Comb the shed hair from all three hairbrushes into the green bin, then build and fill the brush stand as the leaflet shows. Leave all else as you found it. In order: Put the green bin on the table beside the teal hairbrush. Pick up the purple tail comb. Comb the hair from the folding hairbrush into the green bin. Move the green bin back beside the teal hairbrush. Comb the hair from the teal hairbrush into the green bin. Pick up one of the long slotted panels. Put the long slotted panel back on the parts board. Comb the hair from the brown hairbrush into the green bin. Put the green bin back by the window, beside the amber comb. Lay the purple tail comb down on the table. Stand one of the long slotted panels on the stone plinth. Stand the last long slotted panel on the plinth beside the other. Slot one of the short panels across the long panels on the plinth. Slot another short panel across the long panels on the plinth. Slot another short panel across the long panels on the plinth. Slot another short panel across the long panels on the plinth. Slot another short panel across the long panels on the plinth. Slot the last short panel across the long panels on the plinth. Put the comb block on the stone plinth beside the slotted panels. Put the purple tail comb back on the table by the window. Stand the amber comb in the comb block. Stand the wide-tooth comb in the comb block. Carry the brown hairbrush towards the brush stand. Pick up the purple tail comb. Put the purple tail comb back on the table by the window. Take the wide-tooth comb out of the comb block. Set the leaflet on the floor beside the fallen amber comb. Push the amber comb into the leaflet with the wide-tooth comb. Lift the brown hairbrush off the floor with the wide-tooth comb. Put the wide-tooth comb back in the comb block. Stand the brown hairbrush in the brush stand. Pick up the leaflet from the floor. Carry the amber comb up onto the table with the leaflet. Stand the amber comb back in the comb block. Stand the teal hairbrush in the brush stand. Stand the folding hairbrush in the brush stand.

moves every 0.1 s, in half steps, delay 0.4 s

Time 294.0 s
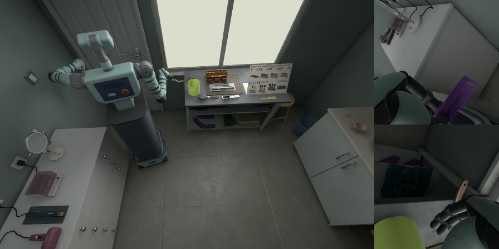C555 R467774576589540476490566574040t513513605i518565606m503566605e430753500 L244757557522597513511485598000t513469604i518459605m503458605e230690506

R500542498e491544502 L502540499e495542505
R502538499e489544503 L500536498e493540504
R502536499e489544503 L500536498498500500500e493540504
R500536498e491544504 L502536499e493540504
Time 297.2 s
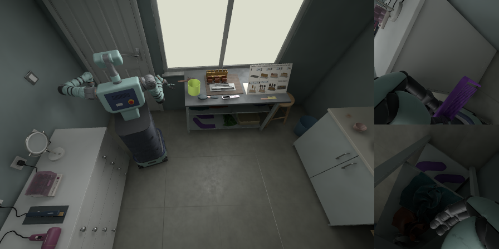C555 R450808602599498485505599517040t513513605i518565606m503566605e418793535 L244791557522597513511485598000t513469604i518459605m503458605e222726507

R508496527495488503500
R505496512498494501500
hold
hold
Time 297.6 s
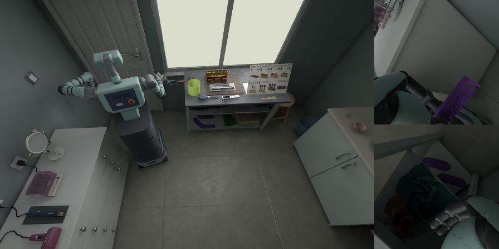C555 R451807616600495501505600502040t513513605i518565606m503565605e421788547 L244791557522597513511485598000t513469604i518459605m503458605e222726507

hold
hold
R509498498
R517498498
R529498499
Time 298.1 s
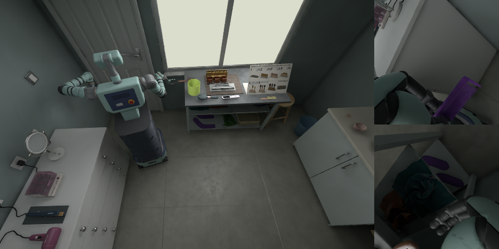C555 R452807619600497505503600500040t513513605i518565606m503565605e423787549 L244791557522597513511485598000t513469604i518459605m503458605e222726507

R541498500
R546498499
R546496499
R542496498
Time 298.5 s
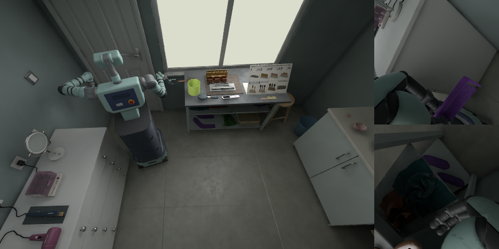C555 R453807619600497505503600500040t513513605i518565606m503565605e424787549 L244791557522597513511485598000t513469604i518459605m503458605e222726507

R537496499500498500500
R533496500
R527496501
R518496501
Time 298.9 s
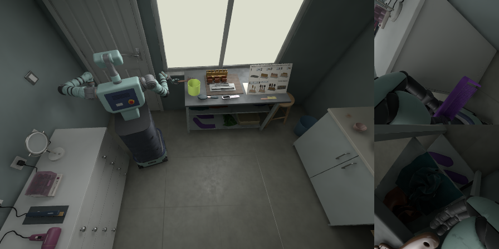C555 R464807620600497505503600501040t513513605i518565606m503566605e430785549 L244791557522597513511485598000t513469604i518459605m503458605e222726507

R511498499
R507498498
hold
hold
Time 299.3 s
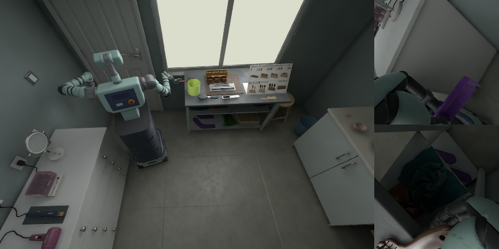C555 R470806620600497506503600500040t513513605i518565606m503565605e435784549 L244791557522597513511485598000t513469604i518459605m503458605e222726507

hold
hold
hold
R499496498
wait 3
Rt500507500i500494500m500495500
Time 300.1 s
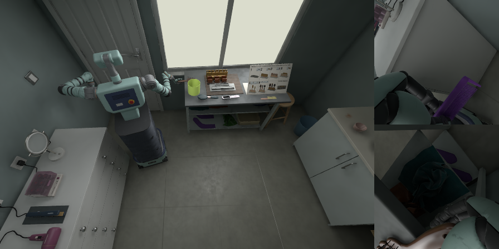C555 R471806620600497506503600500040t513513605i518565606m503565605e436783549 L244791557522597513511485598000t513469604i518459605m503458605e222726507

hold
Rt500507500i500493500m500495500
Rt500506500i500493500m500495500
Rt500506500i500493500m500495500
Rt500506500i500493500m500495500
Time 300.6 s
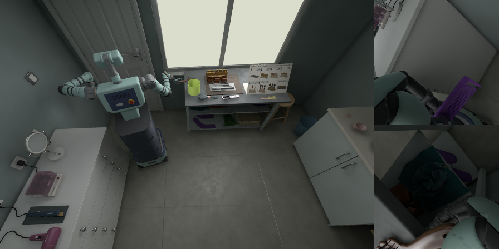C555 R471806620600497506503600500035t513516605i518562606m503563605e435783548 L244791557522597513511485598000t513469604i518459605m503458605e222726507

Rt500505500i500493500m500495500
Rt500506500i500493500m500495500
Rt500506499i500492499m500495500
Rt500506499i500492499m500495500
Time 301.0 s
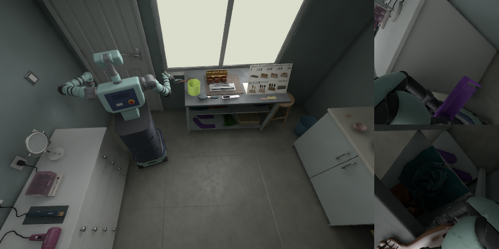C555 R471806620600497506503600500020t513523605i518554606m504557605e435783548 L244791557522597513511485598000t513469604i518459605m503458605e222726507

Rt500501499i500498499m500495500
Ri500498499m500494500
Rt500503499i500496498m500499499
Rt501515496i499490497m500498499
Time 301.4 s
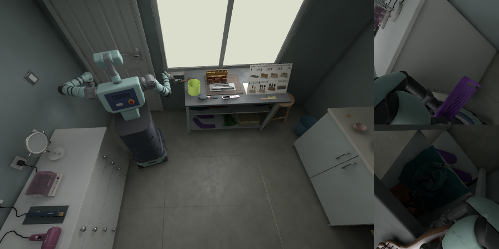C555 R471806620600497506503600500009t513528605i518548606m504551605e435783548 L244791557522597513511485598000t513469604i518459605m503458605e222726507

Rt503526490i498485494m500496497
Rt504532486i498481491m500493496
Rt505530486
Rt505530486m501490495
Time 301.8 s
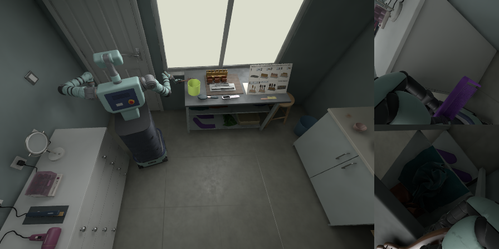C555 R471806620600497506503600500007t512526605i518544606m503547605e435783548 L244791557522597513511485598000t513469604i518459605m503458605e222726507

Ri497480490
Rt507529487
hold
hold
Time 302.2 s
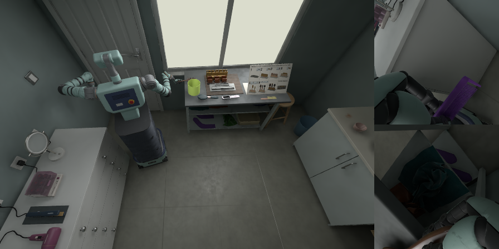C555 R471806620600497506503600501004t510529604i518544606m503548605e435783548 L244791557522597513511485598000t513469604i518459605m503458605e222726507

hold
hold
hold
hold
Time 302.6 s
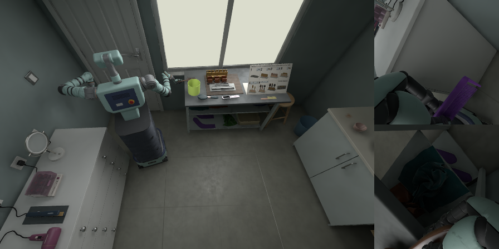C555 R471806620600497506503600500004t511529605i518544606m504548605e435783548 L244791557522597513511485598000t513469604i518459605m503458605e222726507

hold
Rt508529486
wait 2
R500492498
R500486498
R500474498
R500462498
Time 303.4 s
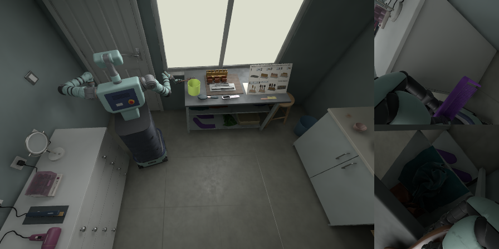C555 R471806620600497506503600500004t511529605i518544606m504548605e435783548 L244791557522597513511485598000t513469604i518459605m503458605e222726507

R500462498
R500470498
R500482500
R500492500
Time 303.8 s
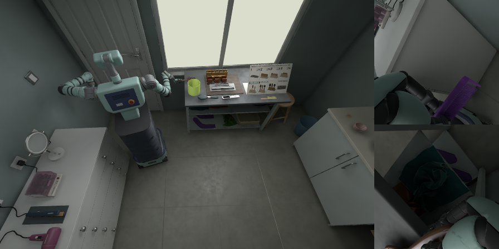C555 R471804620600497506503600501004t512529605i518545606m504547605e435783548 L244791557522597513511485598000t513469604i518459605m503458605e222726507

hold
hold
hold
R500488498
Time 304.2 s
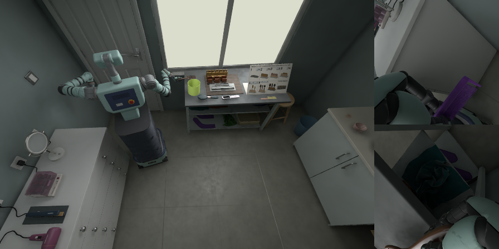C555 R471798620600497506503600501004t512529605i518545606m504547605e435783549 L244791557522597513511485598000t513469604i518459605m503458605e222726507

R500480498502500500500
R499472496510500501500
R500468494522500502500
R501472490539498502500
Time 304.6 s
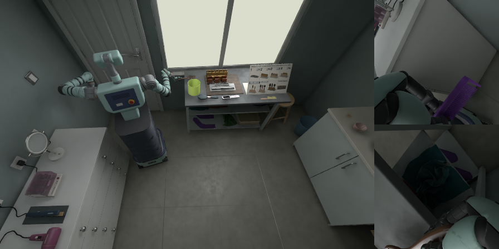C555 R471797620600497506503600500004t512529605i518545606m504547605e435783549 L244791557522597513511485598000t513469604i518459605m503458605e222726507

R501476488555498504500
R501482486565496506500t507530486i498479490m500492496
R501486486571496505500
R501488486573496506500
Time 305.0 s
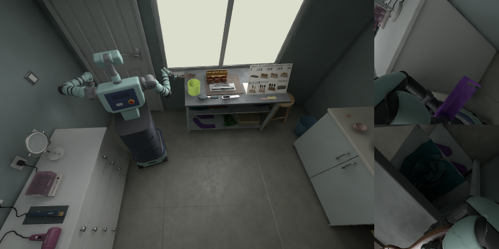C555 R471792619600497506502599513004t512529605i518545606m504547605e435784548 L244791557522597513511485598000t513469604i518459605m503458605e222726507

R501488486573496506500
R502490484573496506500
R502490484573496506500e525494440
R500492485573496506500e516496446
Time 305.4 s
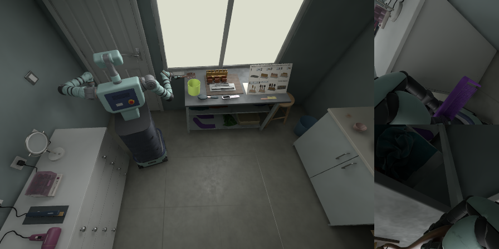C555 R471789617600499507497581559004t512529605i518545606m503547605e442786535 L244791557522597513511485598000t513469604i518459605m503458605e222726507

R500492485573496506500e502502453
R501494486572496508500e491506461
R501496486574498508500e483510469
R500496485574498508500e476512480
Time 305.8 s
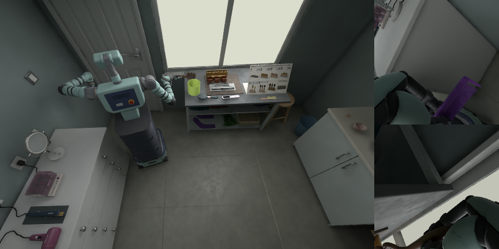C555 R471787614600500509492537593004t513529605i518545606m503547605e448785521 L244791557522597513511485598000t513469604i518459605m503458605e222726507

R500496485573498506500e472514489
R502500484573498506500e467514500
R501502486574498508500e465516510
R501506486574500510500e460518521
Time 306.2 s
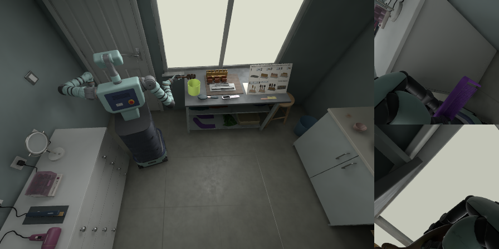C555 R471786611599501511490481598004t513529605i518545606m503547605e446786512 L244791557522597513511485598000t513469604i518459605m503458605e222726507

R501508486574500510500
R500508485574498510500
R500508485571498512500
R499508487565500510500e462508544
